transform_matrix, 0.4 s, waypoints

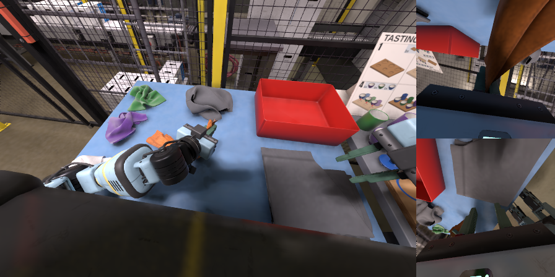R 361 -293 202, 7 33 -94, -87 -43 -22, 39. L 491 43 136, 87 -36 -33, 40 92 6, 4. Base. Head 8 54. Camera 186 11 499, 57 9 -81, 15 -99 0
right matrix: 0.480 -0.875 0.072 0.361 -0.838 -0.432 0.334 -0.293 -0.261 -0.221 -0.940 0.202; gripper: 0.039
left matrix: -0.279 0.397 0.874 0.491 0.185 0.916 -0.356 0.043 -0.942 0.063 -0.329 0.136; gripper: 0.004
base: 0.000 0.000 0.000
head: 0.148 0.951

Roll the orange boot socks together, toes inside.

left matrix: -0.320 0.484 0.814 0.477 0.353 0.859 -0.372 0.000 -0.879 0.169 -0.445 0.109; gripper: 0.000
base: 0.000 0.000 -0.001
head: 0.145 0.951
